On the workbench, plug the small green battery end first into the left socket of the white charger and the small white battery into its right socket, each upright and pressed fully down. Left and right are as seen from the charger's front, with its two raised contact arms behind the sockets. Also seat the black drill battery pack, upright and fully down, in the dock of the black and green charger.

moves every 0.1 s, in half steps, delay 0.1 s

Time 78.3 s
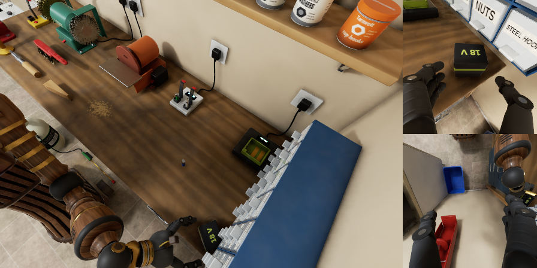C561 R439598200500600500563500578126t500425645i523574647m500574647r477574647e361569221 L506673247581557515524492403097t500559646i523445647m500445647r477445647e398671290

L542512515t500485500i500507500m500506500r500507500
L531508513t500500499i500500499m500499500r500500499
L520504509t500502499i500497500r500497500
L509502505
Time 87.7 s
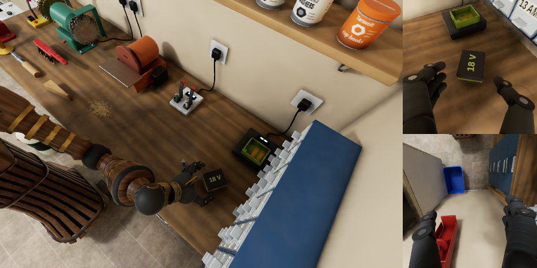C561 R439598200500600500563500578126t500425645i523574647m500574647r477574647e361569221 L515666292564568536541509409092t500555645i523447647m500446647r477446647e417669316

L526542515t500496500i500504500
L526540510t500499500i500501500m500500499r500500499
L521532507t500490500i500505500m500504500r500504500
L515522506t500501500i500501500m500501500r500501500
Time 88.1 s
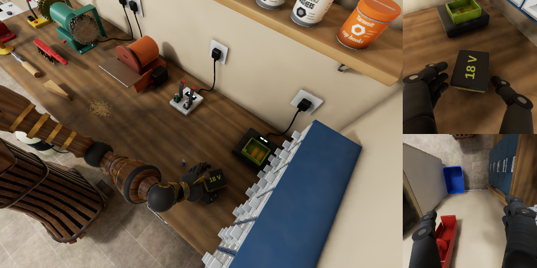C561 R440598200500600500563500578126t500425645i523574647m500574647r477574647e361569221 L521675295563568536541510409084t500551645i523450647m500450647r477449647e418669318

Re500500500 L507510504t500491500i500506500m500506500r500506500
Lt500503500i500499500m500499500r500501500
Lm500499500
R503500499 Li500497500r500498500
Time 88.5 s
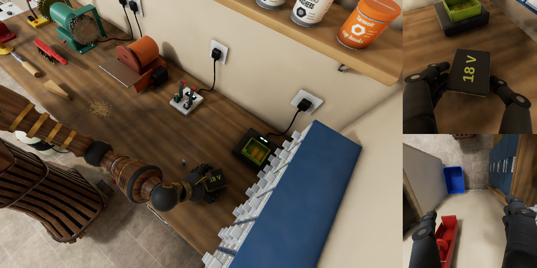C561 R439598200500600500563500578126t500425645i523574647m500574647r477574647e361569221 L522677295564568536541509409077t500547645i523453647m500453647r477453647e418668319

R502500501
hold
hold
hold
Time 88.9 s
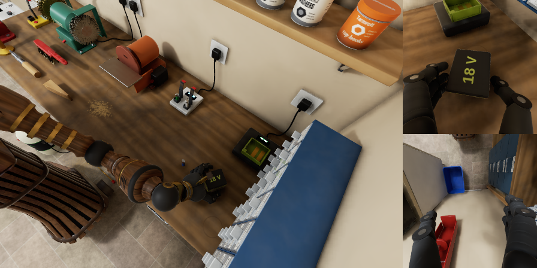C561 R439598200500600500563500578126t500425645i523574647m500574647r477574647e362571221 L522678296563568536541510409081t500550645i523451647m500451647r477451647e418668319

Re495488501 L497498498
hold
R498498499
Lt500491500i500508500m500508500r500508500
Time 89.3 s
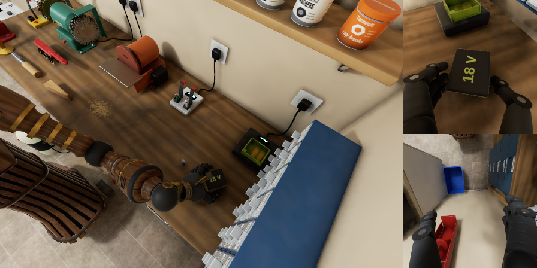C561 R439598200500600500563500578126t500425645i523574647m500574647r477574647e361569221 L522677295564568536541509409081t500550645i523451647m500451647r477451647e418669319

L500500500t500487500i500512500m500512500r500512500
Li500512500m500512500r500512500
Li500511500m500511500r500511500
Li500505500m500505500r500505500
